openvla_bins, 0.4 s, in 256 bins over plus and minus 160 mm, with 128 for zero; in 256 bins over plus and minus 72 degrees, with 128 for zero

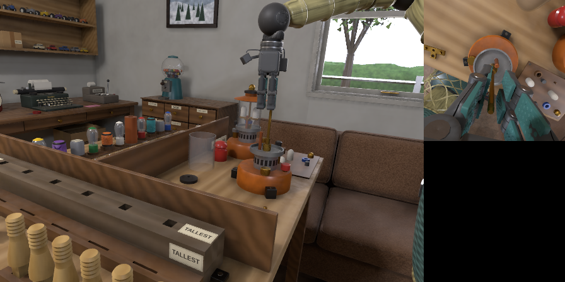R 163 -114 836, -4 96 27, 31 -24 92, 18. Camera 358, 5 -96 -27

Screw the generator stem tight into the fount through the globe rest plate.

130 131 119 132 48 106 41
